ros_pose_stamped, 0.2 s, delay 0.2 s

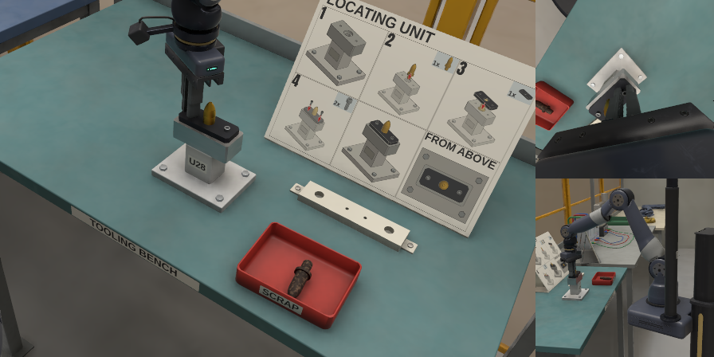R 540 105 138, -1 0 -100, 4 100 0, 8. Base. Camera 127 -593 723, 49 56 -67, 82 -56 13
pose: {position: {x: 0.5401, y: 0.1048, z: 0.1377}, orientation: {x: -0.018, y: -1.000, z: 0.001, w: 0.003}}
gripper: {position: 0.0084}
base: {forward: 0.0000, left: 0.0000, turn_left: 0.000}

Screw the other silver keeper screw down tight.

pose: {position: {x: 0.5416, y: 0.1056, z: 0.1372}, orientation: {x: -0.481, y: -0.877, z: -0.001, w: 0.001}}
gripper: {position: 0.0000}
base: {forward: 0.0000, left: -0.0001, turn_left: 0.000}
